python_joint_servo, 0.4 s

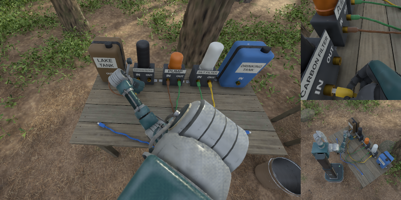R joints 15 8 14 97 -33 -106 144, 477 -427 870, 52 -41 -75, -84 -42 -35, 4, tips 13 34 124, 16 60 126, 7 45 63, -10 43 56, -22 42 51. Torso joints 751. Base. Head -53 56. Camera 94 -59 1461, 34 -45 -83, -80 -60 0
arm.servo_j([0.267, 0.140, 0.240, 1.700, -0.581, -1.856, 2.519])
arm.gripper.move(0.004)
arm.move_thumb(0.013, 0.034, 0.124)
arm.move_index(0.016, 0.060, 0.126)
arm.move_middle(0.007, 0.045, 0.063)
arm.move_ring(-0.010, 0.043, 0.056)
arm.move_little(-0.022, 0.042, 0.051)
torso.move(0.751)
base.move(0.000, 0.000, 0.000)
head.move(-0.924, 0.976)

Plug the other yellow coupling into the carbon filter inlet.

arm.servo_j([0.296, 0.155, 0.251, 1.668, -0.566, -1.858, 2.495])
arm.gripper.move(0.000)
arm.move_thumb(0.020, 0.070, 0.107)
arm.move_index(0.023, 0.025, 0.107)
